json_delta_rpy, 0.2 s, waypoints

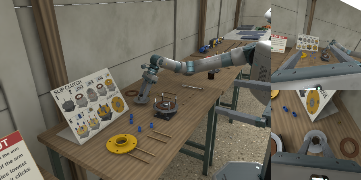R 776 -135 54, 40 22 -89, 50 -87 0, 46. L 425 457 332, 76 -65 -7, -58 -72 38, 128. Base. Camera 646 1095 628, 13 -91 -39, -99 -11 -5

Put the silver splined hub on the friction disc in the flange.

{"right": {"position": {"x": -21.3, "y": 13.0, "z": 54.1}, "rotation": {"roll": -0.1, "pitch": 0.1, "yaw": -2.5}, "grip": 0.28}, "left": {"position": {"x": -1.1, "y": 0.5, "z": 0.1}, "rotation": {"roll": 0.0, "pitch": -0.1, "yaw": 0.0}}, "base": {"forward": 0.0, "left": 0.2, "turn_left": 0.0}}
